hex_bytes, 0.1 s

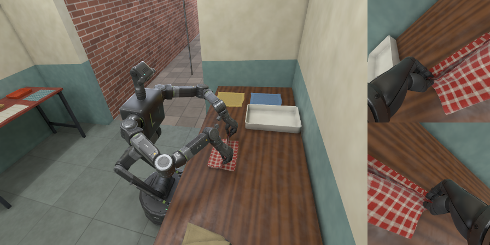R 127 908 848, -15 98 10, 94 17 -31, 0, tips 19 40 124, 22 55 126, 3 53 126, -13 48 122, -28 49 109. L 198 908 1068, -18 98 0, -94 -17 31, 0, tips 16 -41 124, 22 -53 127, 4 -49 125, -13 -47 122, -28 -49 109. Base. Camera 986, -8 58 81, 99 13 0

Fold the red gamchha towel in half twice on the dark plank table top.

802846831800800800FFF8008008008008008008008008008008008008008008008077BE833800800800FFF800800800800800800800800800800800800800800800800800800
